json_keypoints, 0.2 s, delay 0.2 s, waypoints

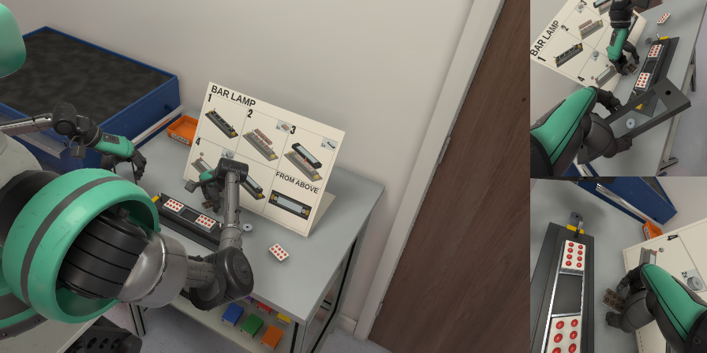R 510 -11 19, 0 -1 -100, 48 88 -1, 27, tips 15 18 124, 15 76 125, 6 43 72, -10 41 62, -22 39 56. L 389 178 110, 0 0 -100, -78 63 -1, 47, tips 15 -16 124, 23 -78 125, 7 -78 125, -10 -43 56, -22 -42 51. Base. Camera -199 -571 939, 65 36 -67, 52 -85 5
{"right": {"points": [510.5, -10.0, 139.2, 499.2, -31.4, 19.3, 521.5, 9.9, 19.0], "thumb": [14.6, 17.8, 124.3], "index": [14.8, 76.4, 125.4], "middle": [6.4, 43.1, 71.9], "ring": [-9.6, 40.8, 62.0], "little": [-21.8, 39.3, 55.6]}, "left": {"points": [388.7, 178.6, 230.3, 363.0, 199.4, 110.1, 415.5, 156.9, 110.5], "thumb": [14.7, -15.7, 124.3], "index": [23.5, -78.0, 125.4], "middle": [6.6, -78.3, 125.2], "ring": [-10.1, -43.1, 55.8], "little": [-22.1, -41.7, 50.9]}, "base": [0.0, 0.0, 0.000]}

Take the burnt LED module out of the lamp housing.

{"right": {"points": [510.8, -10.3, 139.8, 498.9, -31.8, 20.0, 521.3, 9.3, 19.6], "thumb": [14.7, 17.5, 124.3], "index": [14.8, 76.5, 125.4], "middle": [6.4, 43.9, 74.3], "ring": [-9.7, 40.6, 65.6], "little": [-20.8, 39.3, 59.6]}, "left": {"points": [388.5, 178.5, 230.9, 368.6, 194.7, 110.7, 409.7, 161.5, 111.0], "thumb": [19.1, -57.7, 110.2], "index": [21.6, -54.4, 119.4], "middle": [5.4, -57.8, 117.9], "ring": [-10.4, -42.5, 56.0], "little": [-21.5, -41.3, 51.2]}, "base": [0.0, -0.1, 0.000]}
